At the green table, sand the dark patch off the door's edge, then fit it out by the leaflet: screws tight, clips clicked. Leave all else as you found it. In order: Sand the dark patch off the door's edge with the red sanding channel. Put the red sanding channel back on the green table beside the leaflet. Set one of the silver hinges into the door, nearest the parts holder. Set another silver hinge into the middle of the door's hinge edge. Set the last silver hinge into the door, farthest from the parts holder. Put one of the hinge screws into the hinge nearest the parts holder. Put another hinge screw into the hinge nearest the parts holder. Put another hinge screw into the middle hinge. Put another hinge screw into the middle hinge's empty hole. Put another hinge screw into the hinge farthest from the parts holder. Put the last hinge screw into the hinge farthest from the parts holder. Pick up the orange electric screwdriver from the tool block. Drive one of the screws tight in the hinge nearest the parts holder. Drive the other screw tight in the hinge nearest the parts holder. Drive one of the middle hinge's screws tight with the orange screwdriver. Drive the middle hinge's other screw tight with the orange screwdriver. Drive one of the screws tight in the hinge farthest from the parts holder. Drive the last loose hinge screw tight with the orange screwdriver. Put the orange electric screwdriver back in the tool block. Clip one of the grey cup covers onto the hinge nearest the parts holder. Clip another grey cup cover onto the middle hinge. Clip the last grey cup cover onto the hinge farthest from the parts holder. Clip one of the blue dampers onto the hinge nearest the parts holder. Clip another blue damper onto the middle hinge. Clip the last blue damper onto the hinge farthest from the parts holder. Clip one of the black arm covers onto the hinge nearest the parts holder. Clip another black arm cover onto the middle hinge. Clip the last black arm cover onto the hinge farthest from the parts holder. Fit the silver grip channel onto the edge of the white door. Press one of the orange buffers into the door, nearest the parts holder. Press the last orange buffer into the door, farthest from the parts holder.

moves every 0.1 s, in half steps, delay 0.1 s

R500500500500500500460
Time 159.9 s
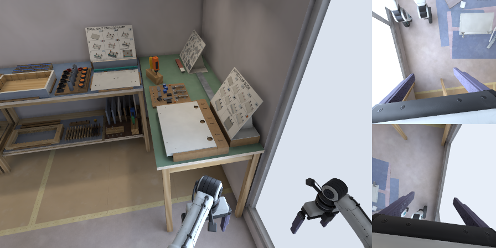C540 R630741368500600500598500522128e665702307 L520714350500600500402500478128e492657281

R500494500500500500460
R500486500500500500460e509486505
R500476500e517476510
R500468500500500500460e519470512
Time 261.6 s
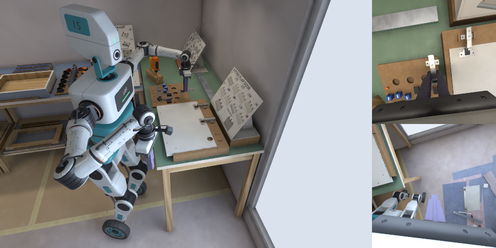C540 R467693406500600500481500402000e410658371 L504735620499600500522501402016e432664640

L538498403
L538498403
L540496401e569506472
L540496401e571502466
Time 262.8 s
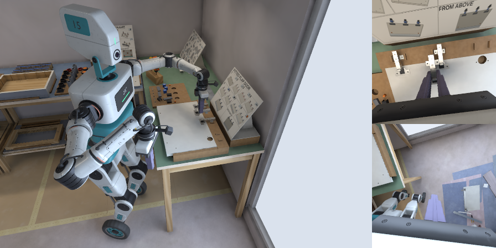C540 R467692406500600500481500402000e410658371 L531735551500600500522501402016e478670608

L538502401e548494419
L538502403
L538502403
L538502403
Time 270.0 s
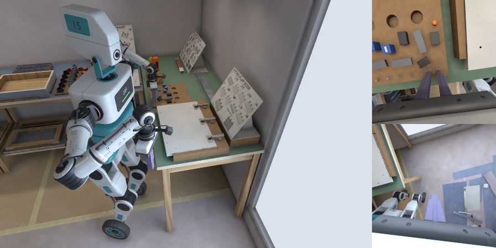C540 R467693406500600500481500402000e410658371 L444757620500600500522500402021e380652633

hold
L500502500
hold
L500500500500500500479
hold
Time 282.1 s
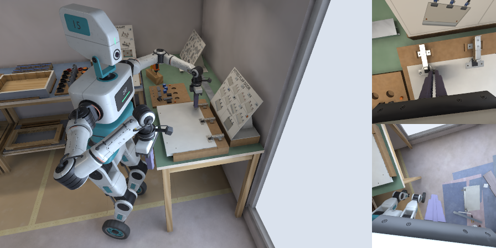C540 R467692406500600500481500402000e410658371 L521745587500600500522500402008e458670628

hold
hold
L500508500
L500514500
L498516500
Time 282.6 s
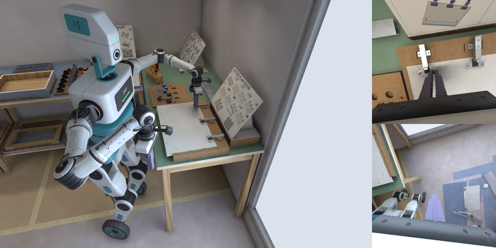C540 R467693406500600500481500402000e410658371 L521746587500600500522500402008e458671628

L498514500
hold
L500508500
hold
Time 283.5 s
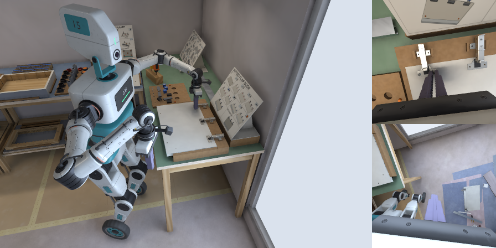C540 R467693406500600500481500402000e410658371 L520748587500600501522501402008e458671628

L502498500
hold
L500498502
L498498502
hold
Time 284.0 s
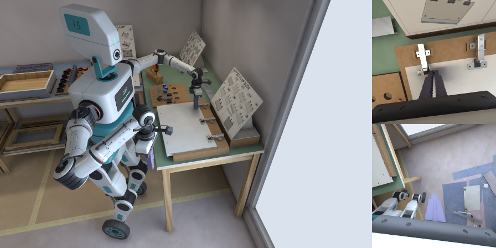C540 R467693406500600500481500402000e410658371 L520748587500600500522500402008e458671628

L498498500
L498498498
L500498496
hold
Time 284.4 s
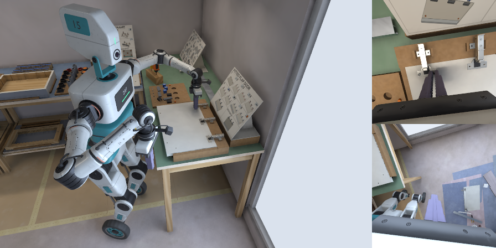C540 R467692406500600500481500402000e410658371 L520748587500600500522500402008e458671628

L502500498
hold
hold
L500502498
L500504498
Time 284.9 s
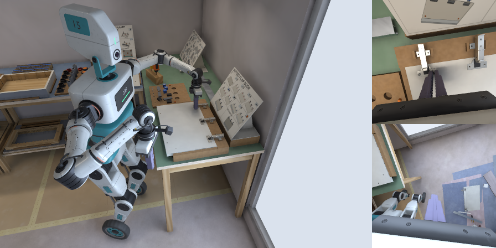C540 R467692406500600500481500402000e410658371 L520748587500600500522500402008e458671628

R500500498 L500504500
hold
hold
R500500502
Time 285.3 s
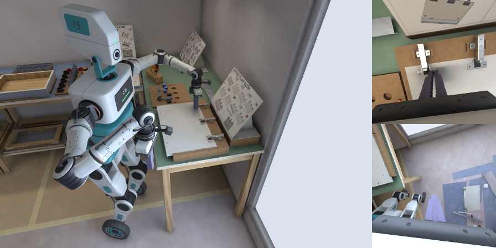C540 R467692406500600500481500402000e410658371 L520748587500600500522500402008e458671628

hold
hold
L500500500500500500510
L500500500500500500509
hold
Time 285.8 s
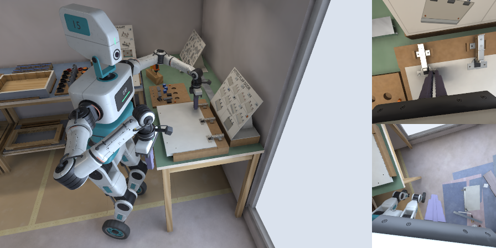C540 R467692406500600500481500402000e410658371 L520748587500600500522500402014e458671628

hold
hold
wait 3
L500480500e498490502
L496460502500500500504e496482504
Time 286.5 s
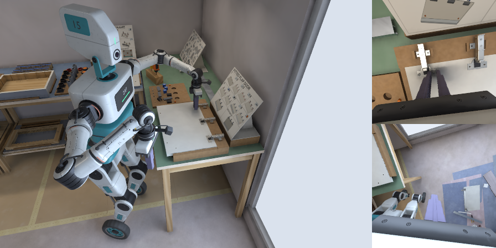C540 R467692406500600500481500402000e410658371 L520747587500600500522500402017e458670628

L474456517
L449464532
L430480544
R500500500 L419494553
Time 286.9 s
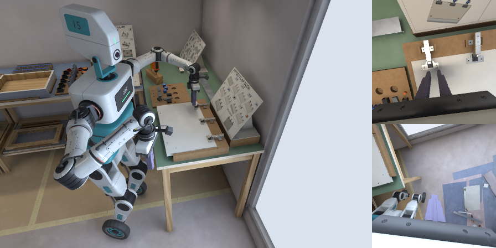C540 R467693406500600500481500402000e410658371 L513739592501600500522500402021e447667635

L415500555
L413500553
L413502553
L415504555e401484515
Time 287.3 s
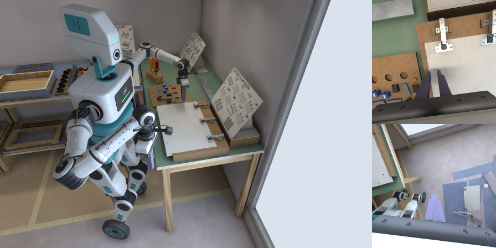C540 R467693406500600500481500402000e410658371 L494738604501600500522500402021e425662641

L415504555
L415506555
L413508555
L413510553e401480480
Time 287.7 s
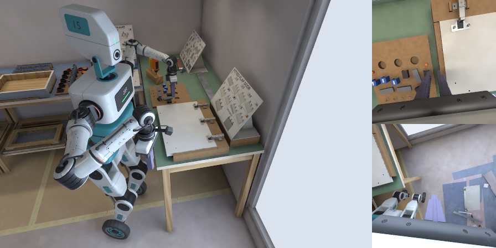C540 R467693406500600500481500402000e410658371 L475740617501600500522500402021e402657641

L415512553e409486475
L415510553e410486469
L415512553e420482464
L415514553e423486460
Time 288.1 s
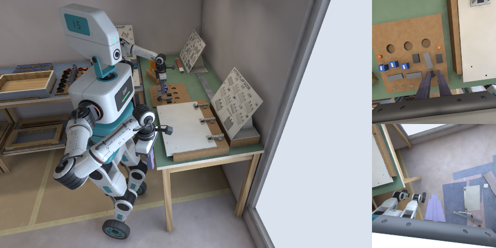C540 R467693406500600500481500402000e410658371 L456742629501600500522500402021e381654634

L427518548e438490464
L440522539e457494472
L464526524e483500488
L485528512e500504500
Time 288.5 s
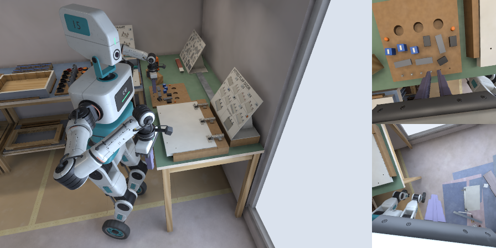C540 R467693406500600500481500402000e410658371 L441747638500600500522500402021e371653628

L496518504e506504503
hold
hold
hold
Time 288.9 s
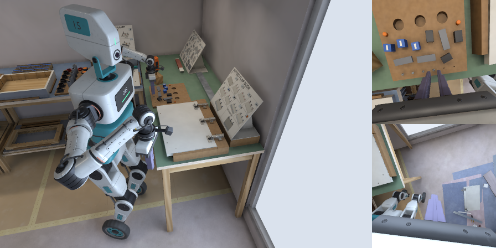C540 R467693406500600500481500402000e410658371 L440750639500600500522500402021e371653628

L498514500
L498526500
L498528500
L498526500
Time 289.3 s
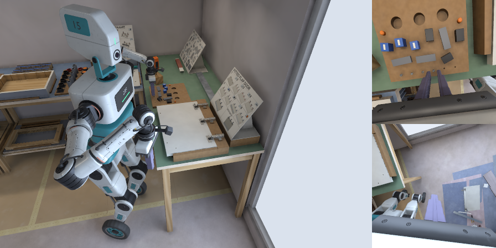C540 R467693406500600500481500402000e410658371 L439754639500600500522500402021e372654629

L500524500
L502520500
L500510500
hold
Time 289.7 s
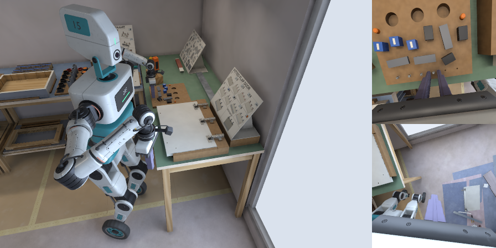C540 R467693406500600500481500402000e410658371 L439758639500600500522500402021e374655630

hold
L500500500500500500479
hold
hold
hold
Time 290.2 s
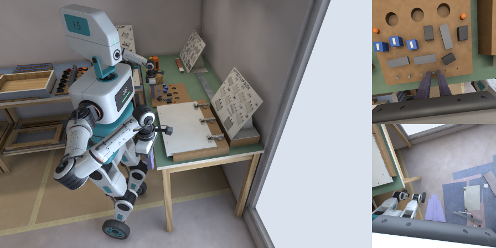C540 R467693406500600500481500402000e410658371 L439758639500600500522500402008e374655630

hold
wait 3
L500478500e493500495
L502456498e485494490
L514444484e495488494
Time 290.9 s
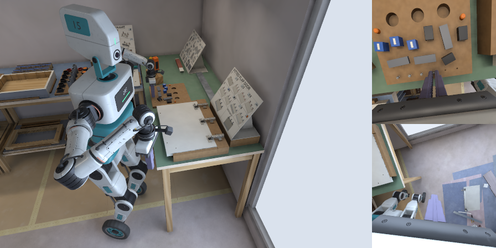C540 R467692407500600500481500402000e410658371 L439755639500600500522500402008e372654629

L533442468e511490505
L553458450e534500520
L570480436e562508536
L577490431e577514540
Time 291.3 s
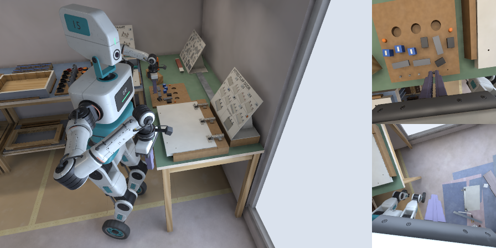C540 R467693406500600500481500402000e410658371 L448744631500600500522500402008e379654633

L577490429e584518537
L575490430e592520532
L577490429e597520528
L577492429e609522519
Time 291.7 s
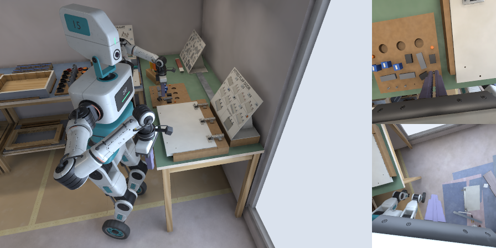C540 R467692406500600500481500402000e410658371 L465742615500600500522500402008e400658641

L577494429e608526513
L577494429
L577494431
L577496429
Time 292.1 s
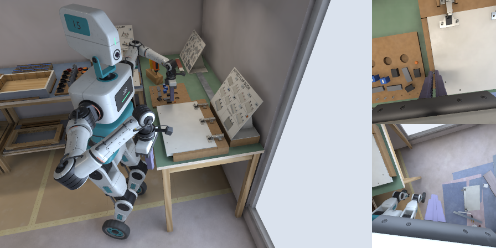C540 R467693406500600500481500402000e410658371 L483741599500600500522500402008e425663641

L577496429
L577498429
L577498429
L575498428
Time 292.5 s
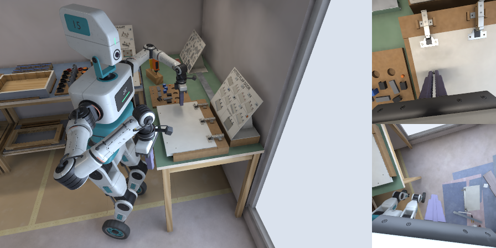C540 R467693406500600500481500402000e410658371 L500740583499600500522500402008e449667634

L575498430
L577500429
L575502432e579504433
L568506438
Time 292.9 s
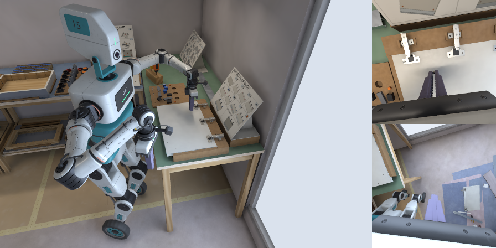C540 R467693406500600500481500402000e410658371 L517740567499600500522500402008e468669620

L557512448
L535522468
L515528488
L504520498
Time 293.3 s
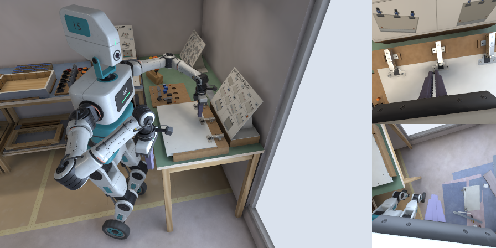C540 R467693406500600500481500402000e410658371 L527743558500600500522500402008e475671612

hold
hold
hold
L500506500
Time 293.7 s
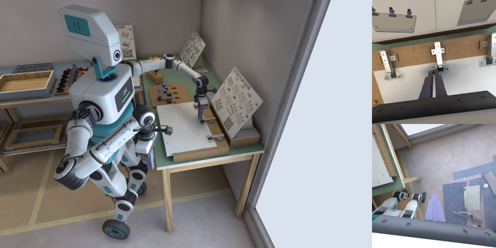C540 R467693406500600500481500402000e410659371 L527745557500600500522500402008e475672612

L500512500
L500516498
L500514498
hold
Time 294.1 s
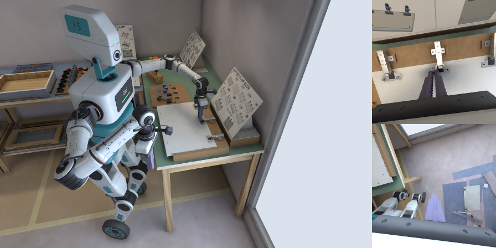C540 R467693406500600500481500402000e410659371 L527748557500600500522500402008e475673611

L500502500
L500502498
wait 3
L500500498500500500510
L500500498500500500509
hold
hold
